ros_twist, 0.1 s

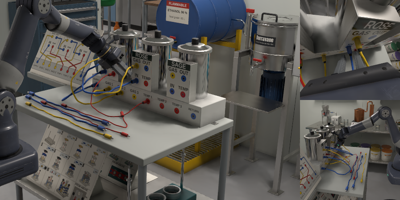R 672 -2 146, 53 -43 -73, 0 -87 50, 27. Base. Camera -716 -1407 703, 70 64 -32, 68 -73 2

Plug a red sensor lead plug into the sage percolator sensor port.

twist: {linear: {x: -0.105, y: 0.081, z: 0.138}, angular: {x: 0.00, y: 0.00, z: 0.00}}
gripper: {position: 0.027}
cmd_vel: {linear: {x: 0.000, y: 0.000}, angular: {z: 0.00}}
